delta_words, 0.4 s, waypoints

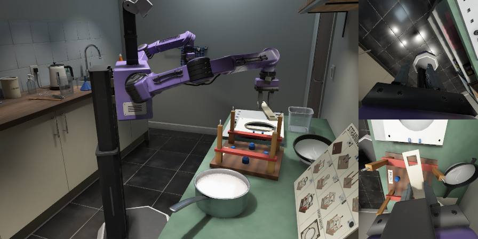R 379 340 1162, 0 100 1, 100 0 -9, 31. L 57 276 1772, 0 100 0, 40 0 -92, 42. Base. Camera 578, -1 32 95, 100 2 0

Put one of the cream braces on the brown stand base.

R right 42 down 2 near 74 cw 19 close 31 L right 0 B500500500
